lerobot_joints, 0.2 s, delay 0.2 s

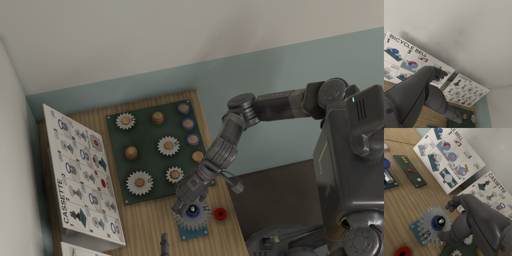R joints 49 19 -51 115 36 -91 30, 436 -17 152, 3 0 -100, 81 58 2, 58, tips 15 10 124, 24 84 125, 7 84 125, -10 40 66, -22 39 59. L joints 54 36 -5 103 60 -90 95, 553 217 415, 34 -88 -34, -80 -46 39, 96, tips 15 12 123, 21 -106 124, 4 -106 125, -13 -107 122, -28 -104 102. Torso joints 366. Base. Camera 468 662 1703, -2 -52 -85, -100 2 1
{"right_j1.pos": 49.5, "right_j2.pos": 19.4, "right_j3.pos": -51.3, "right_j4.pos": 114.5, "right_j5.pos": 36.3, "right_j6.pos": -91.2, "right_j7.pos": 29.6, "right_grip.pos": 61, "right_thumb_x.pos": 15.0, "right_thumb_y.pos": 10.3, "right_thumb_z.pos": 124.2, "right_index_x.pos": 23.5, "right_index_y.pos": 83.6, "right_index_z.pos": 125.2, "right_middle_x.pos": 6.6, "right_middle_y.pos": 83.5, "right_middle_z.pos": 125.2, "right_ring_x.pos": -9.8, "right_ring_y.pos": 40.3, "right_ring_z.pos": 65.9, "right_little_x.pos": -21.7, "right_little_y.pos": 39.3, "right_little_z.pos": 59.5, "left_j1.pos": 54.4, "left_j2.pos": 35.5, "left_j3.pos": -5.2, "left_j4.pos": 103.2, "left_j5.pos": 60.4, "left_j6.pos": -89.9, "left_j7.pos": 94.8, "left_grip.pos": 100, "left_thumb_x.pos": 15.0, "left_thumb_y.pos": 12.0, "left_thumb_z.pos": 123.1, "left_index_x.pos": 21.1, "left_index_y.pos": -105.6, "left_index_z.pos": 124.2, "left_middle_x.pos": 4.0, "left_middle_y.pos": -106.2, "left_middle_z.pos": 125.3, "left_ring_x.pos": -12.6, "left_ring_y.pos": -106.9, "left_ring_z.pos": 121.5, "left_little_x.pos": -28.2, "left_little_y.pos": -104.4, "left_little_z.pos": 102.2, "t1.pos": 366.3, "forward.pos": 0.0, "left.pos": 0.0, "turn_left.pos": 0.0}

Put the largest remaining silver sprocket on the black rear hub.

{"right_j1.pos": 52.5, "right_j2.pos": 23.5, "right_j3.pos": -46.0, "right_j4.pos": 105.0, "right_j5.pos": 42.5, "right_j6.pos": -86.6, "right_j7.pos": 21.3, "right_grip.pos": 100, "right_thumb_x.pos": 15.0, "right_thumb_y.pos": -10.1, "right_thumb_z.pos": 123.3, "right_index_x.pos": 23.6, "right_index_y.pos": 103.9, "right_index_z.pos": 125.3, "right_middle_x.pos": 6.6, "right_middle_y.pos": 104.1, "right_middle_z.pos": 125.3, "right_ring_x.pos": -9.8, "right_ring_y.pos": 40.4, "right_ring_z.pos": 65.2, "right_little_x.pos": -21.3, "right_little_y.pos": 39.4, "right_little_z.pos": 58.9, "left_j1.pos": 54.4, "left_j2.pos": 35.5, "left_j3.pos": -5.2, "left_j4.pos": 103.2, "left_j5.pos": 60.4, "left_j6.pos": -89.9, "left_j7.pos": 94.8, "left_grip.pos": 100, "left_thumb_x.pos": 15.0, "left_thumb_y.pos": 11.9, "left_thumb_z.pos": 123.1, "left_index_x.pos": 21.1, "left_index_y.pos": -105.6, "left_index_z.pos": 124.2, "left_middle_x.pos": 4.0, "left_middle_y.pos": -106.2, "left_middle_z.pos": 125.3, "left_ring_x.pos": -12.6, "left_ring_y.pos": -106.9, "left_ring_z.pos": 121.5, "left_little_x.pos": -28.2, "left_little_y.pos": -104.4, "left_little_z.pos": 102.2, "t1.pos": 366.3, "forward.pos": -0.1, "left.pos": 0.2, "turn_left.pos": 0.0}
